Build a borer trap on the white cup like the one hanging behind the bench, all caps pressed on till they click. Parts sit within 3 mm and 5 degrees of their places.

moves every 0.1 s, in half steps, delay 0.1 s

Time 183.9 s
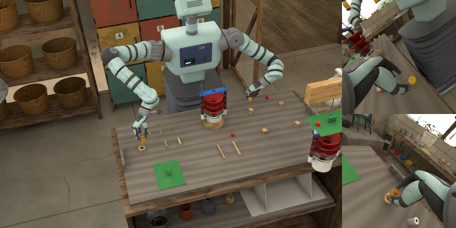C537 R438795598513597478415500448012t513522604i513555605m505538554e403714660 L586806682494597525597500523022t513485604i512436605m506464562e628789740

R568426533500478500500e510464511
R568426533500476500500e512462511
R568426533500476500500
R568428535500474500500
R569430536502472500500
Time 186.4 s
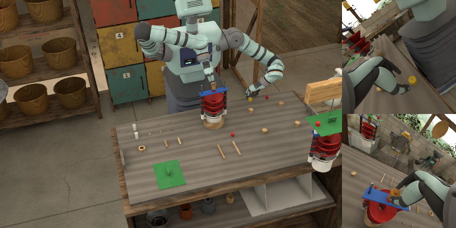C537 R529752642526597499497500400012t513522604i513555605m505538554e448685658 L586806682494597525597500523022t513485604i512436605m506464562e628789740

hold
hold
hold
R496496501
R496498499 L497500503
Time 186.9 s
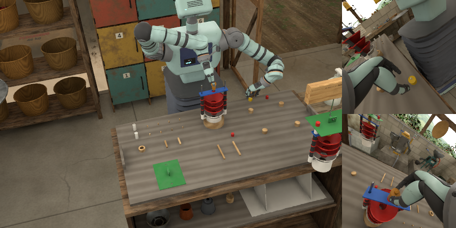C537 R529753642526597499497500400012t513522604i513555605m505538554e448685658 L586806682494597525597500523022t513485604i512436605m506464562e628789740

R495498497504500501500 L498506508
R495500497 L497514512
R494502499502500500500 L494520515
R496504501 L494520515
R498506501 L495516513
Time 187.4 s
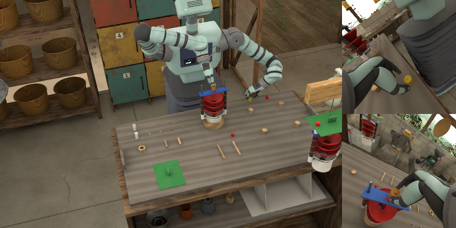C537 R528753641525597502497502400012t513522604i513555605m505538554e448686658 L586810685493597525597501523022t513485604i512436605m506464562e626791743

R498508501 L495514511502500499500
R498512501 L496510509
R498516501 L497504505500500500500
R497520503
R497522503
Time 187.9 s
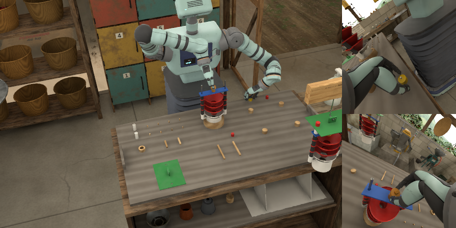C537 R529757641525597501497502400012t513522604i513555605m505538554e449687656 L585813687494596526597500523022t513485604i512436605m506464562e625793746

R498518501
R498512501
hold
hold
hold
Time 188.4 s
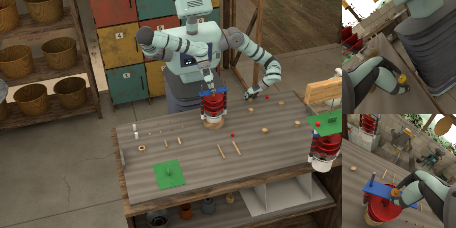C537 R529762641525597501497502400012t513522604i513555605m505538554e450689655 L585813687494596525597500523022t513485604i512436605m506464562e625793746

R498498501t500503499i500497499 Lt500493500i500506500
Rt500499500i500499500 Lt500488500i500511500
Ri500501500 Lt500496500i500503500
R496496501t500499500i500502500 Lt500494499i501505499m500500498
R496494501t500498500i500503500 Lt500497500i500505500m499500500
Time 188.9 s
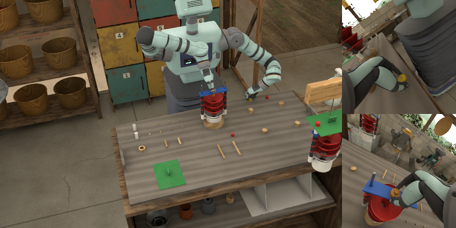C537 R529762641525597501497502400014t512520604i513556605m505538554e451689654 L585813687494596525597500523011t513477605i513443605m506464562e625793746

R496490501t500497500i500503500 Li500504500
R495484503t500495500i500506500m500499503 Lt500499500i500501500m500500501
R495476503m500500505 Lt501496498i501503498m500500498
R489460501m500500505
R476450498498504500500m500500505 Lt501493499i501507499m500500497
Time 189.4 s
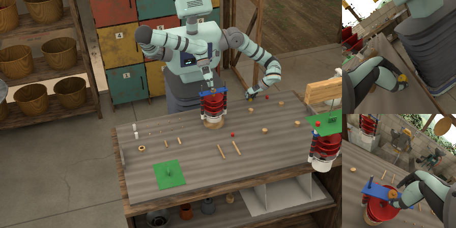C537 R528758641525597501497502400022t512516604i513563605m505537558e449688656 L585813687494596525597500523009t513476604i513445605m505464561e625793746

R441464489498512500500 Lt500494499m500500497
R408484481496520499500
R396498478495526497500 L496488501m500500498
R399508477494530499500 L496476501m500500498
R416516481494534499500 L493462496500498500500e512486484
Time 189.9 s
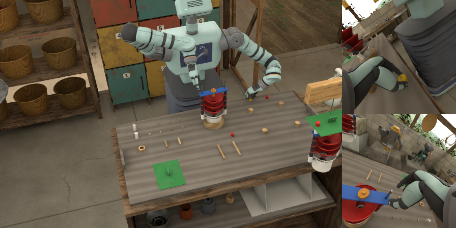C537 R508752636527596494481499402023t512515604i513563605m505537562e432686661 L585812687494597525597500523008t513475604i513445606m505464557e625792746

R435522486494538499500 L484446488500494500500e515480473
R449526489492538500500 L472428479500490500500e519470455
R457528491492538500500 L460416470500488500500e519464439
R457528491492536498500 L455414466500486500500e517460430
R455528491492536498500 L455412466500486500500e513456429
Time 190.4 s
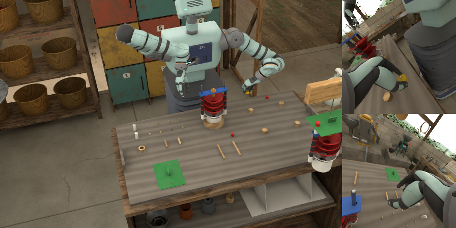C537 R492759632524595479449494414023t512515604i513563605m505537562e427688662 L578794681493597525595499531008t513475604i513445606m505464556e630785736

R457528491492538498500 L453410466500486502500e510454426
R459526492492536498500 L453410466500486502500e504450425
R459528492494536499500 L453414466500486502500e500446426
R457526491494536499500 L453414466500486502500e494442426
R457526489492536498500 L453414464500484502500e485442426
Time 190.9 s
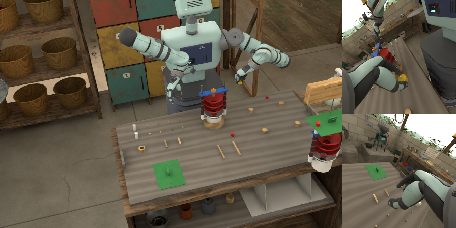C537 R481768629516593466422491438023t512515604i513563605m505537562e430690658 L565770671489597524590499543008t513475604i513445606m505464556e632770715

R459528490492538498500 L451414463498484501500e479440427
R459528492492538498500 L449414465498486501500e474436430
R459526492494536499500 L449418463500486500500e471434435
R459526490494536499500 L445426457500486500500e461440435
R459528492492536498500 L436440451498484501500
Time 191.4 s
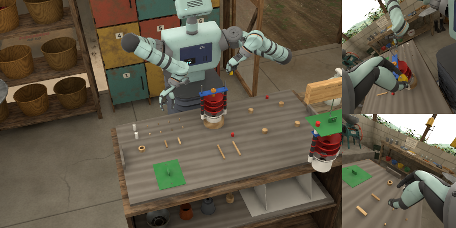C537 R469776625504590456405489469023t512515604i513563605m505537562e432695653 L552747660486597522583499556008t513475604i513445606m505464556e627752695

R458528494492536498500 L427464445498484501500
R460526496492536498500 L424486440498486501500
R459526498492536498500 L430514443498486501500
R458528502492536498500 L441538455498488501500e448534462
R460528504494536499500 L465554473498492501500
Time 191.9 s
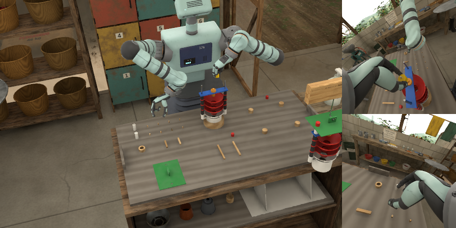C537 R458783623491587451401490501023t512515604i513563605m505537562e432702649 L534742645484597520576499565008t513475604i513445606m505464556e612743679

R460526504494536499500 L486558490500494502500
R461524507492536498500 L496544499
R461526507492536498500 L500526502498498500500
R460528504492536498500 L500510502
R458528504492536498500 L500502502
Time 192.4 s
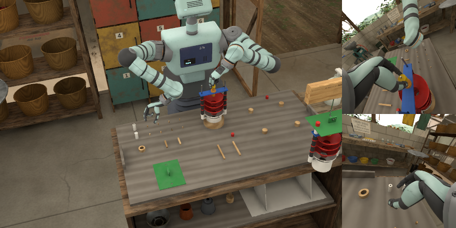C537 R445792624474584452408493539023t512515604i513563605m505537562e427710647 L529755641482597519572500569008t513475604i513445606m505464556e608753678

R458526504492536498500
R460526503492534498500
R466522504495530497500
R472518505497526497500
R479512503496520499500
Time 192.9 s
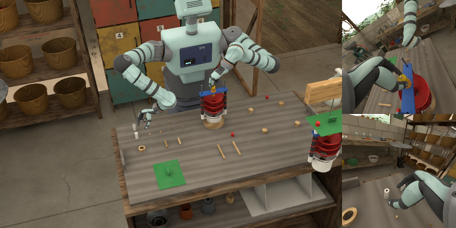C537 R434800624461582457425499566023t512515604i513563605m505537562e420718647 L529755641482597519572500569008t513475604i513445606m505464556e608753678

R485508502496512499500
R493502502498506500500
hold
R501496502
hold
hold
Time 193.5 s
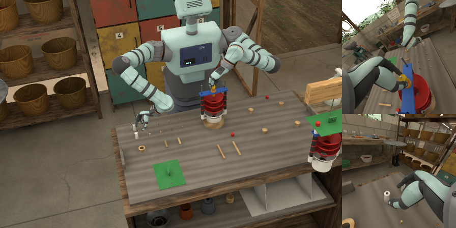C537 R431802624458581459431500572023t512515604i513563605m505537562e418721647 L529755641482597519572500569008t513475604i513445606m505464556e608753678

hold
R501496502
R503496503
L503498503
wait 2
L499496504
L499498504
L501500504500500502500
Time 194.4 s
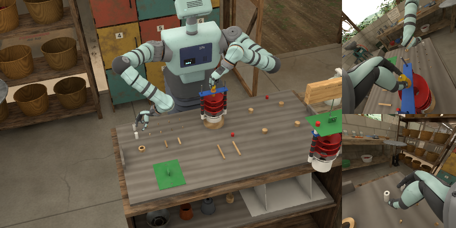C537 R432802625458581459431500572023t512515604i513563605m505537562e418720647 L529755641482597519572500569008t513475604i513445606m505464556e608753678

L501502504
L501506504
L501508502
L501506502
L501504502
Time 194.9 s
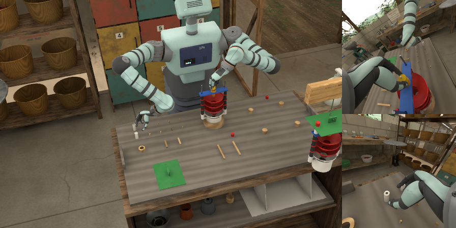C537 R432802625458581459431500572023t512515604i513563605m505537562e418721647 L529757641482597518572501569008t513475604i513445606m505464556e609755678

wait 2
L499496504
hold
Lt501497499i500503499
Lt501500500i500501500
Lt500501500i500499500
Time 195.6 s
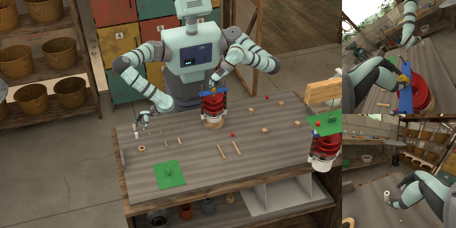C537 R432802625458581459431500572023t512515604i513563605m505537562e418720647 L529758641482597518572501569008t513476604i513445606m505464556e609756679

Lt500502500i500498500
Li500498500
Lt500503500i500497500
Lt500505500i500494500m500500502
Li500496500m500499503
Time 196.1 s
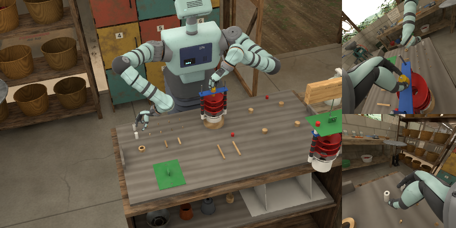C537 R432802625458581459431500572023t512515604i513563605m505537562e418720647 L529758641482597518572501569013t513478604i513442606m505464556e609756679

Lm500500505
Lm500500504
Lm500500503
hold
hold
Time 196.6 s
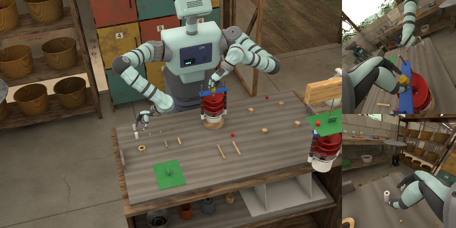C537 R432802625458581459431500572023t512515604i513563605m505537562e418720647 L529758641482597518572501569019t513483604i513438606m505463562e609756679

hold
L501496502
L501492502
L501488502
L500486502
L500484502
L500486502
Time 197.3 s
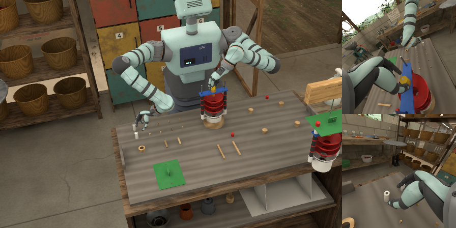C537 R432802625458581459431500572023t512515604i513563605m505537562e418720647 L529756641482597518572500569019t513483604i513438606m505463562e609754678

L501488502
hold
hold
hold
L500500502t500494500i500507499
Lt500489500i500513500
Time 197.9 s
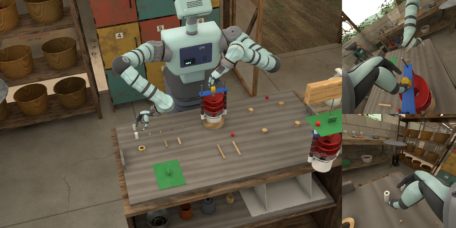C537 R432802625458581459431500572023t512515604i513563605m505537562e418721647 L529754641482597518572501569019t513483604i513438606m505463562e609752678

Lt500488500i500512500
L501498504t500497499i500504499
Lt500494499i501507498m500500498
Lt500497500i500502500m500500501
Lt500498500i500503500m500501500
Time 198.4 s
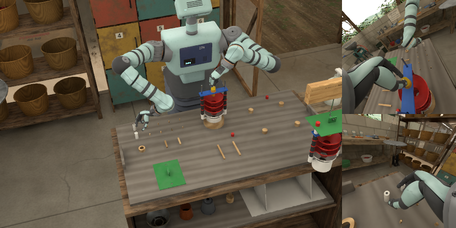C537 R432802625458581459431500572023t512515604i513563605m505537562e418720647 L529755641482597518572501569001t513471604i513452605m505463561e609753678

Lt500497499i500504499m500500498
Lt500501500i500501500m500500501
Lt500500501i500498501m500500501
L501500502
L501504502i500498500
L500506502
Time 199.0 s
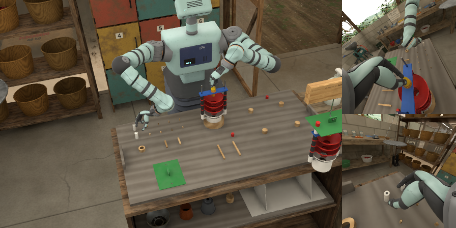C537 R432802625458581459431500572023t512515604i513563605m505537562e418720647 L529755641482597518572501569000t513470605i514453606m505464562e609753678

L499506504
L501508504e496516501
L501510502t500499499
hold
hold
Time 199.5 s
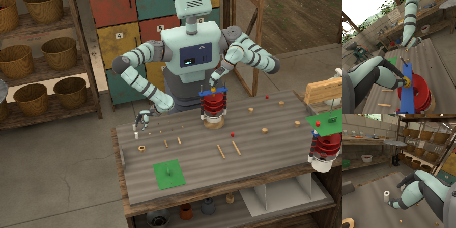C537 R431802625458581459431500572023t512515604i513563605m505537562e418720647 L529756641481597518572501569000t513470605i514452605m505464562e608755678

hold
Lt500497499i500502499
Lt500494499i500505499m500500498
L501512504m500500497
L501514502
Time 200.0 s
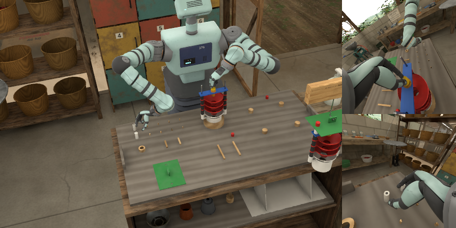C537 R431802625458581459431500572023t512515604i513563605m505537562e418721647 L529756641481597518572501569000t513470604i513452605m505464561e608755678

L501516502m500500497
L500520502t500496499i500503499m500500497
Lt500497499i500502499
Lt500497499m500500499
Li500499500m500500501
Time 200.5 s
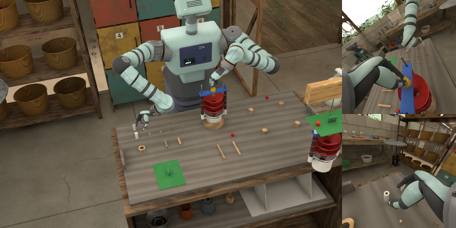C537 R431802625458581459431500572023t512515604i513563605m505537562e418721647 L529757641481597518572502569001t513472605i514453604m505463557e608755678

Lt500494498i500501500
R500498500t501503500i500498500 Lt500493498i500502500
R497504497i500497500 Lm500500499
R493510494t500506499i500495499m500500498 Lm500500498
R488514491t500501500i500499500m500500501
R486516488t500504500i500496500m500500499
R486516488t500498501i500502501m500500501
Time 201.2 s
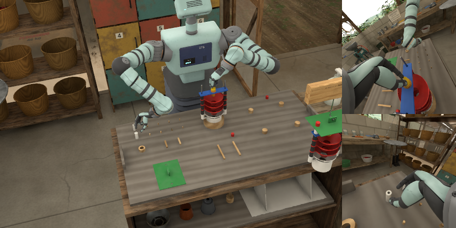C537 R430804623458581459431500572016t513519604i513560605m505537561e418722647 L529757641481597518572502569001t513472605i514454604m505463557e608755678

R488514489t500499500i500501500m500500501
R492508492
R497504495
hold
hold
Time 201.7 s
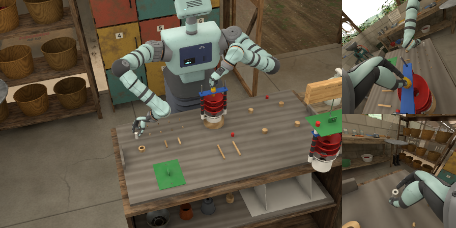C537 R427808620458581459431500572018t513518604i513561605m505537562e417725646 L529757641481597518572502569001t513472605i514454604m505463556e608755678

hold
Rt500505500i500495500 L503510505t500494498i500501499
Rt500510500i500490500 L503502505t500501499i499494500m500500502
Rt500511500i500489500 L501494502t500509500i499488501m500501503
Rt500502500i500498500 L504484501t500512500i499486501m500502504
Rt501504499i501496499m500500497 L508466502m500501503
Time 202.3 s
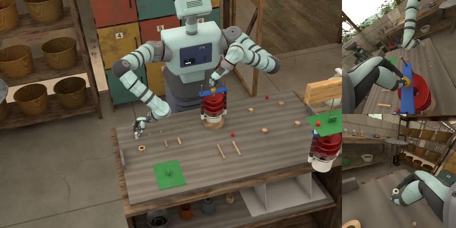C537 R427808620458581459431500572006t513526604i513553605m505537562e417725646 L529756641481597518572501569004t513473604i513448605m505464558e608754678

L518452500500496500500
Rt500505499i500495499 L545450501500486500500m500498502
Ri500496499m500500497 L571452503500480500500e542472529
L583456504500476500500
Ri501496499m500500497 L586458503500474500500
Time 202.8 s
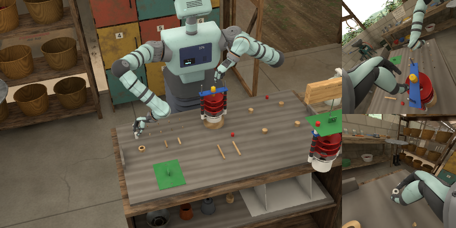C537 R426808620458581459431500572004t513527604i513551605m505537560e417725646 L536746641480597517567501574019t512483604i513438605m506464562e614746681

L585458505500474500500
R500496502m500500498 L585460505500474500500
R500490502 L585464505500476500500e536480546
R500480502 L583470504500476500500e532486545
R507462504 L575476504500478500500e525488539
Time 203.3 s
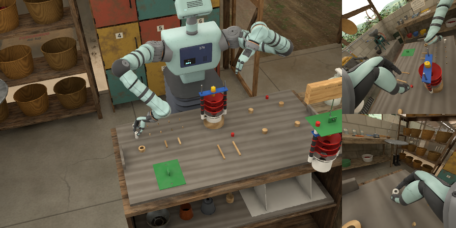C537 R427808620458581459431500572004t512527604i513551605m505537556e417724647 L562735641476596511545501589019t512483604i513438605m506463562e627738695

R519446507500496502500 L565484504500482498500
R541438510500488502500 L549490504500486498500
R564434516500482500500 L532494504500490500500
R574432518500480500500 L516496502
R574434518500478500500
